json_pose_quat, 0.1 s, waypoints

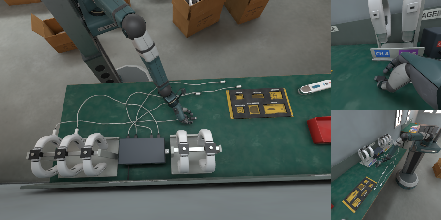R 293 -678 13, 65 -35 -67, -48 -88 -1, 17, tips 15 24 124, 16 70 126, 6 43 74. Base. Camera 62 -892 989, 11 31 -94, 91 -41 -3
{"arm": {"position": [0.293, -0.678, 0.013], "rotation": [0.098, 0.885, -0.228, 0.394], "gripper": 0.017, "thumb": [0.015, 0.024, 0.124], "index": [0.016, 0.070, 0.126], "middle": [0.006, 0.043, 0.074]}, "base": [0.000, 0.000, 0.000]}

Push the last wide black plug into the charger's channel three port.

{"arm": {"position": [0.295, -0.680, 0.009], "index": [0.015, 0.070, 0.126]}}
